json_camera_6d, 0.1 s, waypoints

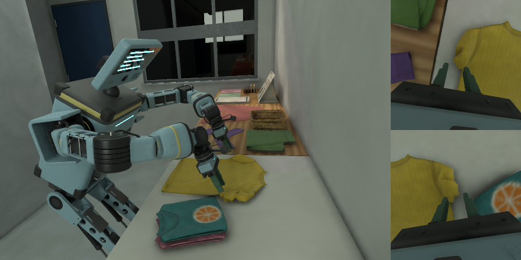R 95 207 908, 46 87 19, -21 32 -92, 36. L 173 93 1247, 45 87 20, -21 33 -92, 36. Base. Camera 556, -7 -95 -31
{"right": {"position": [0.095, 0.207, 0.908], "rotation": [0.864, -0.379, -0.331, -0.214, 0.319, -0.923], "gripper": 0.036}, "left": {"position": [0.173, 0.093, 1.247], "rotation": [0.866, -0.374, -0.333, -0.213, 0.327, -0.921], "gripper": 0.036}, "base": [0.000, 0.000, 0.000]}

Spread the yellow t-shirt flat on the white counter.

{"right": {"position": [0.082, 0.219, 0.915], "rotation": [0.779, -0.515, -0.358, -0.216, 0.315, -0.924], "gripper": 0.033}, "left": {"position": [0.164, 0.107, 1.263], "rotation": [0.779, -0.511, -0.364, -0.217, 0.326, -0.920], "gripper": 0.034}, "base": [0.000, 0.000, 0.000]}
